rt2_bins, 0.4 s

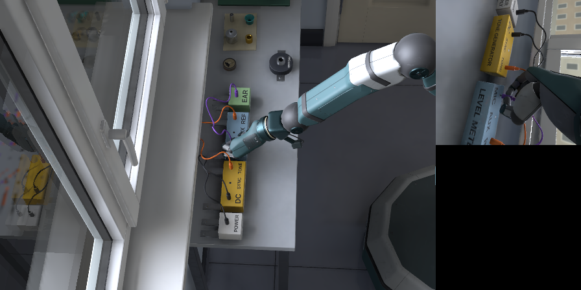R 702 108 54, 58 -41 -71, 58 81 0, 0, tips 17 36 106, 19 54 109, 7 45 66. Camera 400 1032 1766, 17 -46 -87, -97 -22 -7

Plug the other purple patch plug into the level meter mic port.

0 128 128 120 128 128 128 255 128 132 126 129 125 125 128 128 127
